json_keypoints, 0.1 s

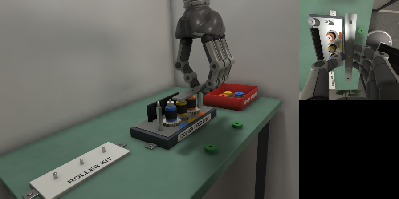R 556 -99 140, -5 -1 -100, -98 -21 6, 22, tips 0 -23 176, 30 22 178, 0 22 178, -30 23 178. Camera 180 319 276, 79 -54 -30, -58 -81 -9
{"arm": {"points": [562.3, -97.2, 259.4, 576.2, -94.5, 138.5, 535.4, -103.3, 140.8], "thumb": [0.0, -22.8, 175.9], "index": [30.3, 21.8, 178.5], "middle": [0.0, 22.3, 178.3], "ring": [-30.3, 22.8, 178.0]}}

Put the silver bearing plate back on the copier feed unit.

{"arm": {"points": [599.4, -89.4, 259.3, 606.3, -88.0, 138.8, 579.8, -93.8, 140.3], "thumb": [0.0, -14.8, 173.4], "index": [30.3, 17.0, 177.2], "middle": [0.0, 18.4, 177.3], "ring": [-30.3, 19.6, 177.3]}}
